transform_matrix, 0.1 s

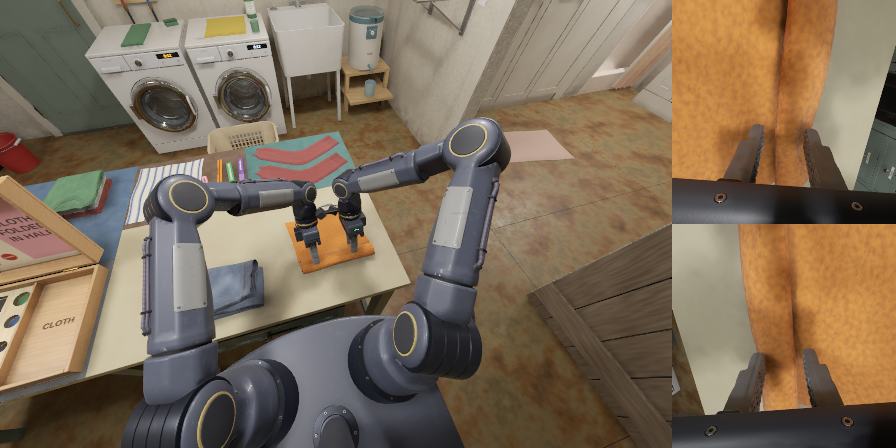R 402 -180 863, -32 0 -95, 95 0 -32, 34. L 402 -53 847, -48 0 -88, -88 -1 48, 36. Base. Head -16 56. Camera 42 -21 1557, 54 -16 -83, -28 -96 0
right matrix: 0.005 0.948 -0.320 0.402 1.000 -0.005 0.001 -0.180 -0.001 -0.320 -0.948 0.863; gripper: 0.034
left matrix: 0.005 -0.879 -0.478 0.402 -1.000 -0.006 -0.001 -0.053 -0.002 0.478 -0.879 0.847; gripper: 0.036
base: 0.000 0.000 0.000
head: -0.282 0.971

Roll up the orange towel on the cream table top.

right matrix: 0.003 0.980 -0.197 0.401 1.000 -0.003 0.000 -0.181 0.000 -0.197 -0.980 0.866; gripper: 0.074
left matrix: 0.006 -0.879 -0.477 0.402 -1.000 -0.005 -0.002 -0.053 0.000 0.477 -0.879 0.844
